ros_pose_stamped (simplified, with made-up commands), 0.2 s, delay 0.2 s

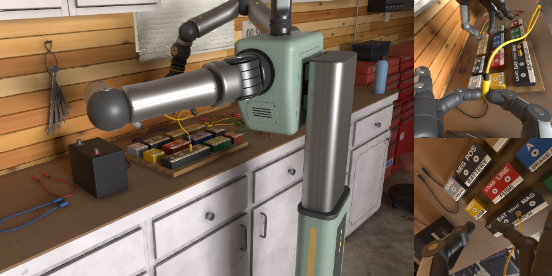R 546 -99 217, 18 15 -97, -80 -56 -23, 24, tips 0 -22 145, 23 99 132, 0 20 146, -23 100 132. L 554 105 234, 19 -87 -46, -85 9 -52, 5, tips 0 13 128, 23 -87 142, 0 -9 130, -23 -87 141. Base. Camera -397 1199 658, 48 -81 -33, -86 -51 -2
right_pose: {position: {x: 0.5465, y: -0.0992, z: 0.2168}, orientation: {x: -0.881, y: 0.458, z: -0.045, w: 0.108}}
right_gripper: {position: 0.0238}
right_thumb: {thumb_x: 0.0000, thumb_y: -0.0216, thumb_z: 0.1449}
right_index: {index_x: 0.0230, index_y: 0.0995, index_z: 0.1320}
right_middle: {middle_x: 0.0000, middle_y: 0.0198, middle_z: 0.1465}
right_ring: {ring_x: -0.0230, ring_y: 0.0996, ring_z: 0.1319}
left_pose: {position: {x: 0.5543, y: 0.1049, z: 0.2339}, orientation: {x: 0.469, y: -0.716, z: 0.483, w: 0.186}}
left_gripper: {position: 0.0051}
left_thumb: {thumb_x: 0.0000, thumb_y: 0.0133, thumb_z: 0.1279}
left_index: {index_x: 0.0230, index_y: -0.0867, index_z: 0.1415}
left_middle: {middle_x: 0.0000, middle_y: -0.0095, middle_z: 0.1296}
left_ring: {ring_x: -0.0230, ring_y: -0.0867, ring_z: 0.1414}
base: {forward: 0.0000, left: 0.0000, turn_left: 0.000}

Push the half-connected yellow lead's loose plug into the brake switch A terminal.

right_pose: {position: {x: 0.5865, y: -0.0214, z: 0.2837}, orientation: {x: -0.946, y: 0.205, z: -0.155, w: 0.199}}
right_gripper: {position: 0.0239}
right_thumb: {thumb_x: 0.0000, thumb_y: -0.0218, thumb_z: 0.1453}
right_index: {index_x: 0.0230, index_y: 0.1033, index_z: 0.1282}
right_middle: {middle_x: 0.0000, middle_y: 0.0198, middle_z: 0.1457}
right_ring: {ring_x: -0.0230, ring_y: 0.1023, ring_z: 0.1293}
left_pose: {position: {x: 0.5541, y: 0.1050, z: 0.2342}, orientation: {x: 0.469, y: -0.716, z: 0.483, w: 0.186}}
left_gripper: {position: 0.0000}
left_thumb: {thumb_x: 0.0000, thumb_y: 0.0060, thumb_z: 0.1237}
left_index: {index_x: 0.0230, index_y: -0.0890, index_z: 0.1398}
left_middle: {middle_x: 0.0000, middle_y: 0.0045, middle_z: 0.1206}
left_ring: {ring_x: -0.0230, ring_y: -0.0869, ring_z: 0.1413}
base: {forward: 0.0000, left: 0.0001, turn_left: 0.000}
